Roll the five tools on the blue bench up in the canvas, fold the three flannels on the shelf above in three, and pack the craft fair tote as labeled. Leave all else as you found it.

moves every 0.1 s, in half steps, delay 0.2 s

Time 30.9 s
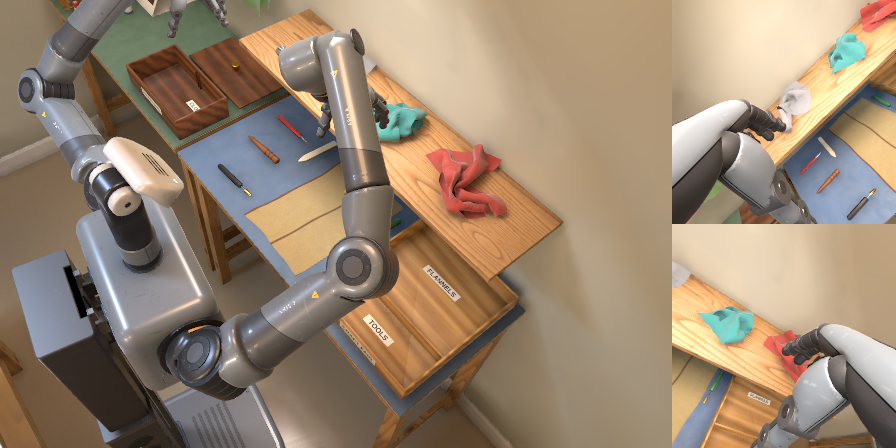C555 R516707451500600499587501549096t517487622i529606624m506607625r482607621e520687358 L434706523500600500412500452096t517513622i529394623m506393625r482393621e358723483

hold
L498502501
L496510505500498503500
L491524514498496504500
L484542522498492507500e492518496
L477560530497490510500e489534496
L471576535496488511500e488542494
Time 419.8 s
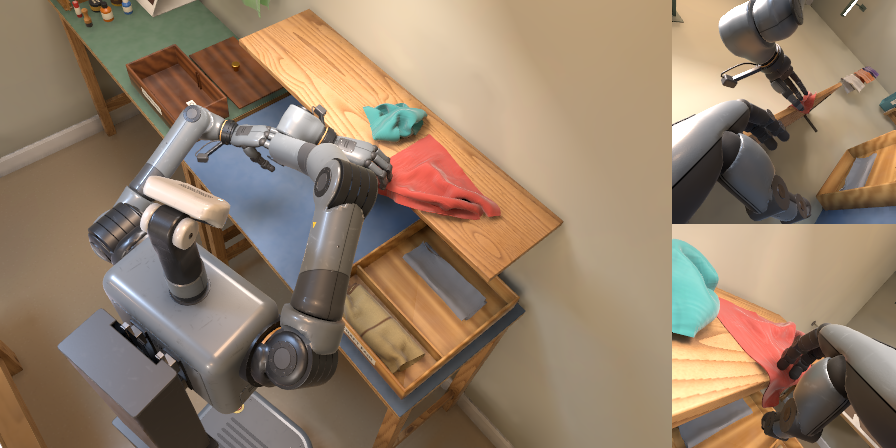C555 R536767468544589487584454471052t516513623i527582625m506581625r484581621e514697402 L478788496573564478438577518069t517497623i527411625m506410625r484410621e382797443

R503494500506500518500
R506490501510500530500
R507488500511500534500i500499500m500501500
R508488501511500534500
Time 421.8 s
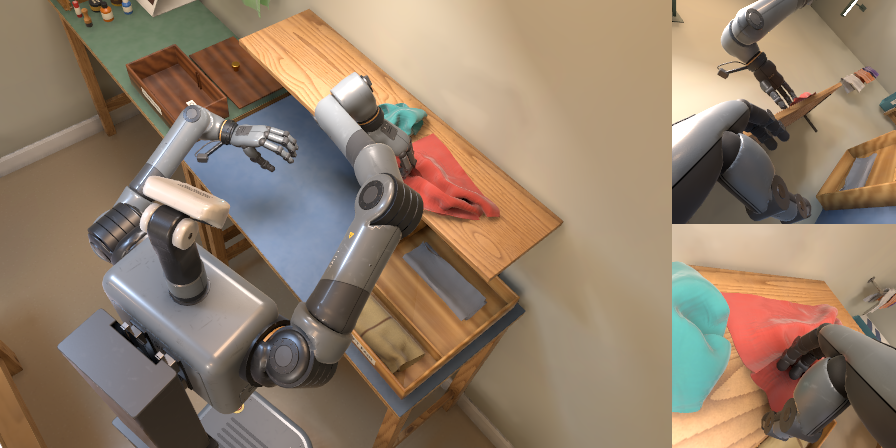C555 R545763475497600502595504468051t516513623i527581625m506581624r484581621e532695393 L478788496573564478438577518069t517497623i527411625m506410625r484410621e382797443

hold
R500496500499506498500t500498501i500502500m500504501r500502500
R499486498499514498500i500503500
R497480500500516497500m500501500
R498480497500518497500t501499500i500501500m500499500
R496488495499520498500
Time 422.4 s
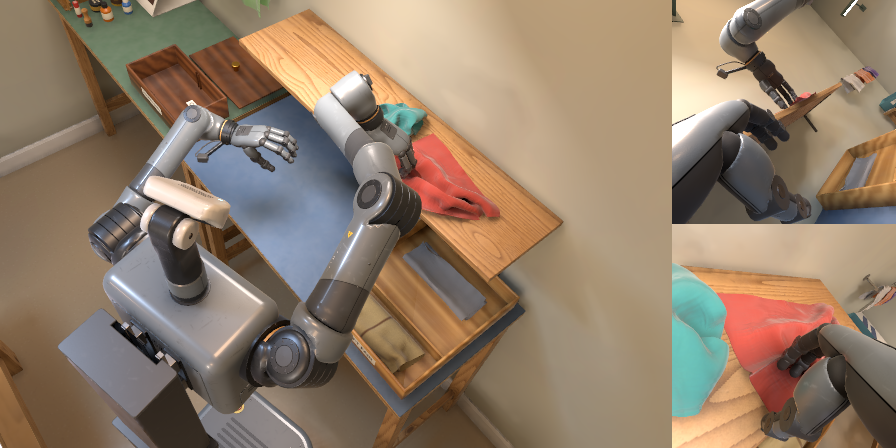C555 R545761475498600502593503463055t516511624i527582625m506585625r484582621e531695394 L478788496573564478438577518069t517497623i527411625m506410625r484410621e382797443

R499496496499522498500m500499500
R500502497499524498500
R500504497499526498500
R499504496499526498500e482512516
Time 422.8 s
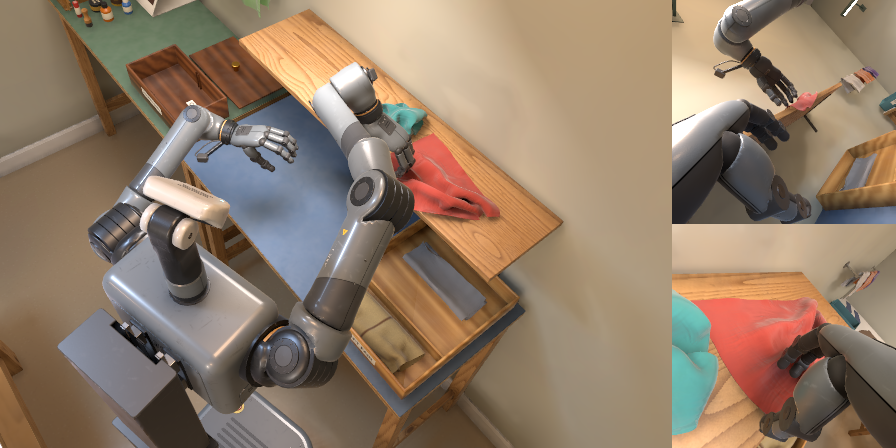C555 R545759474500600502587501450056t517510624i527583625m506584625r484583621e529696396 L478788496573564478438577518069t517497623i527411625m506410625r484410621e382797443

R499504496499522498500
R500506497500514500500
R500512497500508500500
R502514499
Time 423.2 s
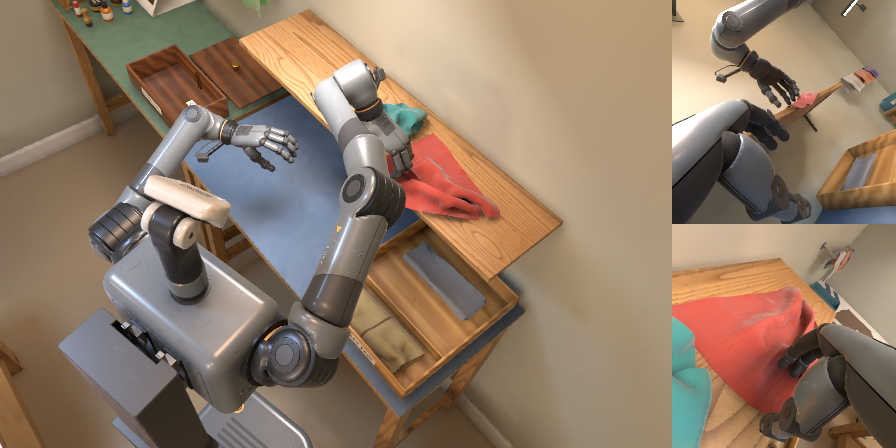C555 R545759474501600501576500435056t517510624i527583625m506584625r484583621e525699399 L478788497573564478438577518069t517497623i527411625m506410625r484410621e382797443

R502516499500502500500
R500514500
R500510500
Rm500499500
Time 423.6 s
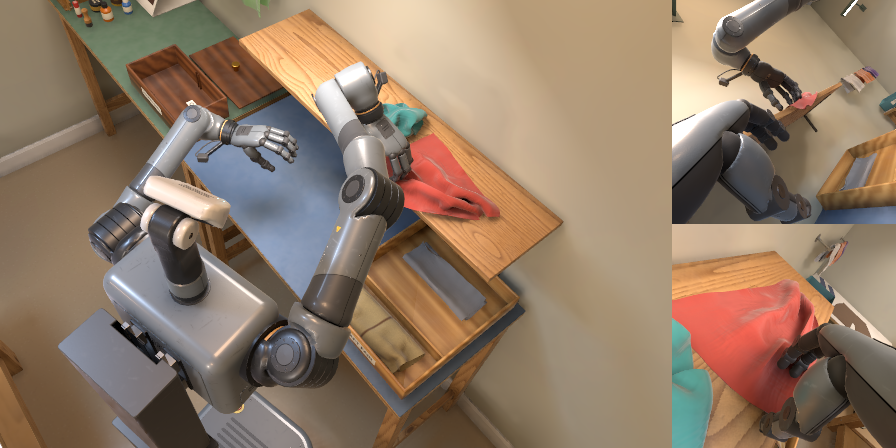C555 R545762473501600501573500432056t517510624i527583625m506584625r484583621e526701400 L478788497573564478438577518069t517497623i527411625m506410625r484410621e382797443

hold
hold
hold
R494498499500500503500e494494499
R492488496499500506500e490486497
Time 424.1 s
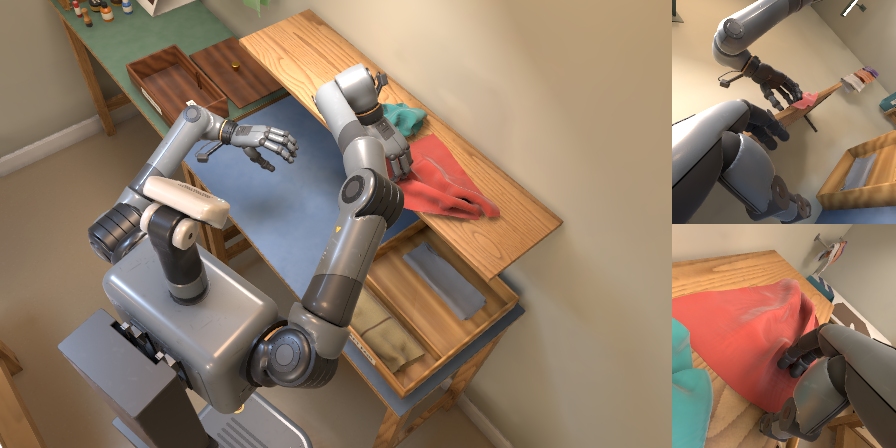C555 R545763473502600501573499432056t517510624i527583625m506583624r484583621e526701400 L478788496573564478438577518069t517497623i527411625m506410625r484410621e382797443

R491482494499500506500e491482494
R491478492499500506500e492482493
R486488488498498507500
R484496485495500506500
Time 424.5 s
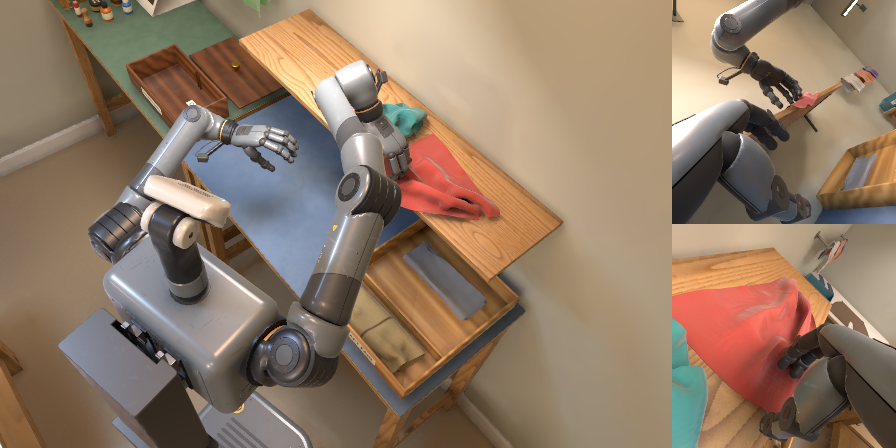C555 R543760473499600500573501432056t517510624i527583625m506583625r484583621e524699400 L478788497573564478438577518069t517497623i527411625m506410625r484410621e382797443

R484500485495500506500
R483502488498500507500
R488508491
R496512495
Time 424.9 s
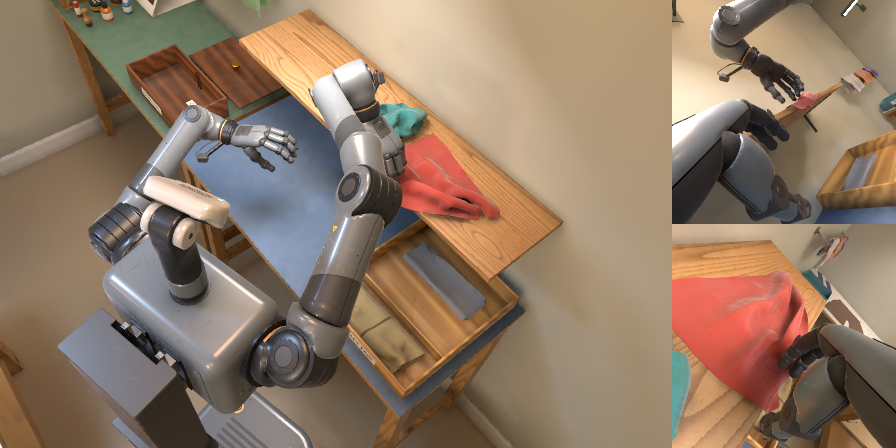C555 R540759469494600497573503432056t517510624i527583625m506583625r484583621e524697399 L478788497573564478438577518069t517497623i527411625m506410625r484410621e382797443

R500516497
R503516500
R506510505
R510506510501500502500
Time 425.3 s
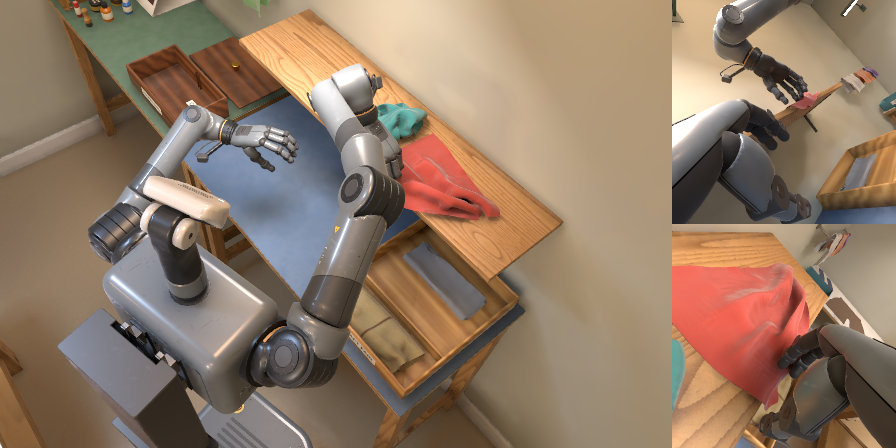C555 R539762468493600497573504432056t517510624i527583625m506583625r484583621e525696398 L478788496573564478438577518069t517497623i527411625m506410625r484410621e382797443

R514506512
R517506512
R517506512502500499500
R517506512
